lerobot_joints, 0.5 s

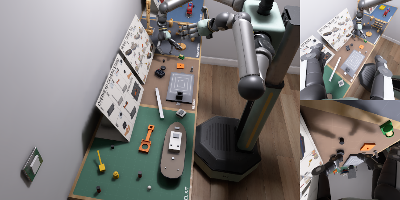R joints 94 37 -116 73 -60 45 -68, 559 -181 76, -27 52 -81, -93 -35 9, 37, tips 0 -28 145, 23 100 131, 0 27 147, -23 102 129. L joints 119 78 -60 144 -67 29 -148, 390 158 460, 48 -60 -64, -83 -55 -11, 126, tips 0 76 145, 23 -74 147, 0 -74 147, -23 -74 147. Torso joints 718. Base. Camera 410 1374 1188, 12 -69 -72, -98 -18 1
{"right_j1.pos": 93.7, "right_j2.pos": 36.5, "right_j3.pos": -115.5, "right_j4.pos": 72.7, "right_j5.pos": -60.2, "right_j6.pos": 45.0, "right_j7.pos": -68.0, "right_grip.pos": 29, "right_thumb_x.pos": 0.0, "right_thumb_y.pos": -27.8, "right_thumb_z.pos": 144.9, "right_index_x.pos": 23.0, "right_index_y.pos": 100.3, "right_index_z.pos": 131.3, "right_middle_x.pos": 0.0, "right_middle_y.pos": 26.5, "right_middle_z.pos": 146.6, "right_ring_x.pos": -23.0, "right_ring_y.pos": 102.4, "right_ring_z.pos": 129.0, "left_j1.pos": 119.1, "left_j2.pos": 77.8, "left_j3.pos": -60.4, "left_j4.pos": 143.8, "left_j5.pos": -67.1, "left_j6.pos": 28.7, "left_j7.pos": -148.2, "left_grip.pos": 100, "left_thumb_x.pos": 0.0, "left_thumb_y.pos": 75.8, "left_thumb_z.pos": 144.9, "left_index_x.pos": 23.0, "left_index_y.pos": -74.1, "left_index_z.pos": 146.5, "left_middle_x.pos": 0.0, "left_middle_y.pos": -74.1, "left_middle_z.pos": 146.5, "left_ring_x.pos": -23.0, "left_ring_y.pos": -74.1, "left_ring_z.pos": 146.5, "t1.pos": 718.2, "forward.pos": 0.0, "left.pos": 0.0, "turn_left.pos": 0.0}

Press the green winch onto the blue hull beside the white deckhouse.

{"right_j1.pos": 106.6, "right_j2.pos": 34.3, "right_j3.pos": -122.8, "right_j4.pos": 99.2, "right_j5.pos": -65.8, "right_j6.pos": 16.7, "right_j7.pos": -65.5, "right_grip.pos": 29, "right_thumb_x.pos": 0.0, "right_thumb_y.pos": -28.6, "right_thumb_z.pos": 144.9, "right_index_x.pos": 23.0, "right_index_y.pos": 102.9, "right_index_z.pos": 128.7, "right_middle_x.pos": 0.0, "right_middle_y.pos": 26.8, "right_middle_z.pos": 146.5, "right_ring_x.pos": -23.0, "right_ring_y.pos": 101.9, "right_ring_z.pos": 129.4, "left_j1.pos": 119.1, "left_j2.pos": 77.8, "left_j3.pos": -60.4, "left_j4.pos": 143.8, "left_j5.pos": -67.1, "left_j6.pos": 28.7, "left_j7.pos": -148.2, "left_grip.pos": 100, "left_thumb_x.pos": 0.0, "left_thumb_y.pos": 75.8, "left_thumb_z.pos": 144.9, "left_index_x.pos": 23.0, "left_index_y.pos": -74.1, "left_index_z.pos": 146.5, "left_middle_x.pos": 0.0, "left_middle_y.pos": -74.1, "left_middle_z.pos": 146.5, "left_ring_x.pos": -23.0, "left_ring_y.pos": -74.1, "left_ring_z.pos": 146.5, "t1.pos": 718.1, "forward.pos": 0.0, "left.pos": -0.1, "turn_left.pos": 0.0}
